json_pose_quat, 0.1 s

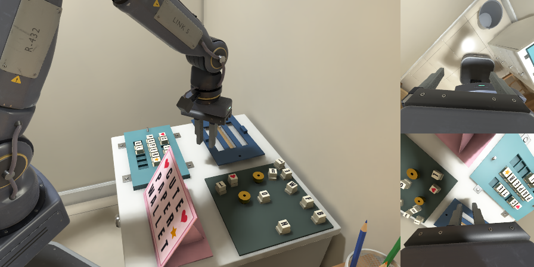R 423 -416 797, -1 0 -100, -2 100 0, 23. L 368 168 958, 0 0 -100, 0 -100 0, 110. Base. Camera -94 -667 1226, 72 37 -58, 46 -89 -1
{"right": {"position": [0.423, -0.416, 0.797], "rotation": [0.003, 0.010, -1.000, 0.001], "gripper": 0.023}, "left": {"position": [0.368, 0.168, 0.958], "rotation": [0.001, -1.000, 0.000, 0.001], "gripper": 0.110}, "base": [0.000, 0.000, 0.000]}

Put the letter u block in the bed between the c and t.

{"right": {"position": [0.431, -0.482, 0.796], "rotation": [0.001, -0.224, -0.975, 0.004]}}
